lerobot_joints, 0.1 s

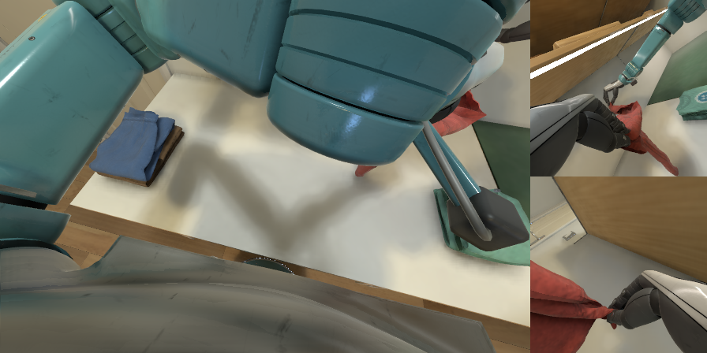R joints 132 65 -127 86 32 23 68, 674 -304 284, 61 48 -64, 49 40 77, 0, tips 15 38 125, 21 50 126, 6 50 125. L joints 110 3 -73 127 43 -91 79, 387 -137 283, 33 -28 -90, -68 59 -44, 0, tips 15 -39 125, 22 -50 126, 6 -47 124. Torso joints 199. Base. Head 12 62. Camera 178 13 452, 46 10 -88, 21 -98 0
{"right_j1.pos": 131.5, "right_j2.pos": 64.5, "right_j3.pos": -127.5, "right_j4.pos": 86.4, "right_j5.pos": 31.7, "right_j6.pos": 22.9, "right_j7.pos": 68.0, "right_grip.pos": 0, "right_thumb_x.pos": 15.2, "right_thumb_y.pos": 37.9, "right_thumb_z.pos": 125.4, "right_index_x.pos": 21.4, "right_index_y.pos": 50.4, "right_index_z.pos": 125.7, "right_middle_x.pos": 5.7, "right_middle_y.pos": 49.7, "right_middle_z.pos": 125.0, "left_j1.pos": 109.5, "left_j2.pos": 2.6, "left_j3.pos": -73.0, "left_j4.pos": 126.8, "left_j5.pos": 43.0, "left_j6.pos": -90.7, "left_j7.pos": 79.0, "left_grip.pos": 0, "left_thumb_x.pos": 15.4, "left_thumb_y.pos": -38.6, "left_thumb_z.pos": 125.2, "left_index_x.pos": 21.9, "left_index_y.pos": -49.7, "left_index_z.pos": 125.5, "left_middle_x.pos": 5.6, "left_middle_y.pos": -47.5, "left_middle_z.pos": 124.5, "t1.pos": 199.0, "forward.pos": 0.0, "left.pos": 0.0, "turn_left.pos": 0.0, "pan.pos": 12.0, "tilt.pos": 62.0}

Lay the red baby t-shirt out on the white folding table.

{"right_j1.pos": 130.0, "right_j2.pos": 62.9, "right_j3.pos": -126.3, "right_j4.pos": 84.4, "right_j5.pos": 29.7, "right_j6.pos": 23.8, "right_j7.pos": 70.7, "right_grip.pos": 0, "right_thumb_x.pos": 19.9, "right_thumb_y.pos": 75.4, "right_thumb_z.pos": 106.8, "right_index_x.pos": 18.4, "right_index_y.pos": 26.3, "right_index_z.pos": 113.3, "right_middle_x.pos": 4.9, "right_middle_y.pos": 39.5, "right_middle_z.pos": 119.5, "left_j1.pos": 112.5, "left_j2.pos": -2.3, "left_j3.pos": -74.9, "left_j4.pos": 122.0, "left_j5.pos": 44.9, "left_j6.pos": -89.5, "left_j7.pos": 81.1, "left_grip.pos": 0, "left_thumb_x.pos": 19.4, "left_thumb_y.pos": -75.3, "left_thumb_z.pos": 106.6, "left_index_x.pos": 17.8, "left_index_y.pos": -25.5, "left_index_z.pos": 112.7, "left_middle_x.pos": 4.9, "left_middle_y.pos": -37.3, "left_middle_z.pos": 118.4, "t1.pos": 198.4, "forward.pos": 0.0, "left.pos": -0.1, "turn_left.pos": 0.0, "pan.pos": 12.0, "tilt.pos": 62.0}
